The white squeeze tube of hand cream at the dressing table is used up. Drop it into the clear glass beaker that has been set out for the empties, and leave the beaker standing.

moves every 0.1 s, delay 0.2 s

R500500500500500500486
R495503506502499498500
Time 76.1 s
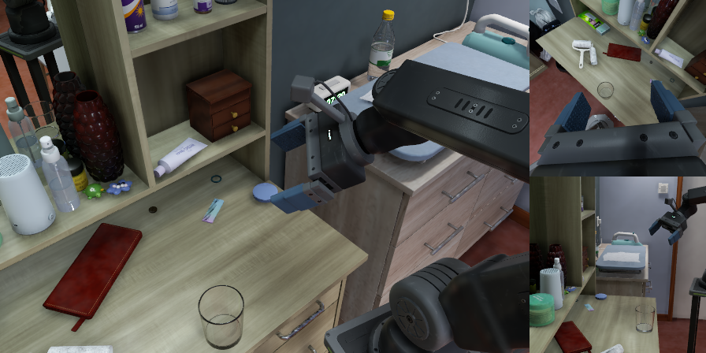C541 R506607378421559515501476597094

R488507515506496494500
R482511522510494491500
R479514527512493489500
R478515529512493488500
R477515530512492488500
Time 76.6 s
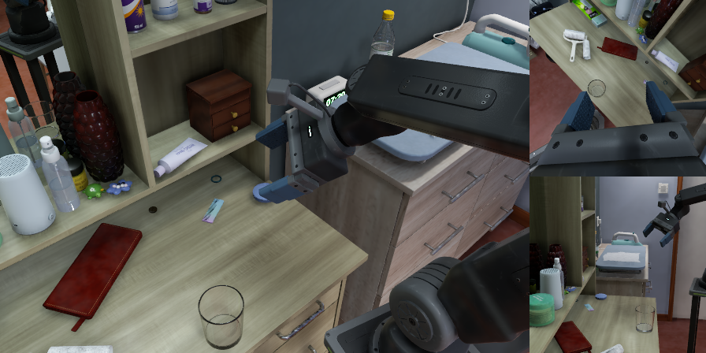C541 R502609383425564516494469595081

R477515530511492488500
R477515530511491488500
R477515530511491488500
R477515530510491488500
R477515530510491488500
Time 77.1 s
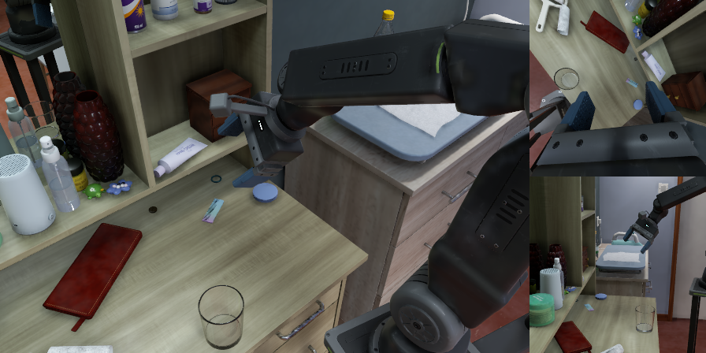C541 R489618400439577521469453582080

R477516530510490487500
R477517530509490487500
R476517531508490487500
R476518532508490487500
R476520532508490487500
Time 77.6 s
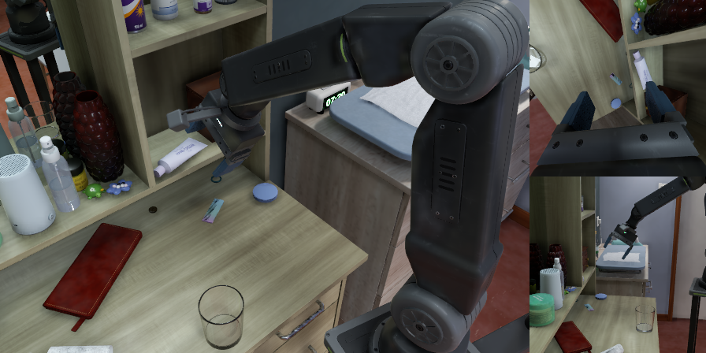C541 R476627416454585525444450566080

R476522531508490488500
R475525531507490488500
R479525527505491490500
R484524520503494493500
R491516512
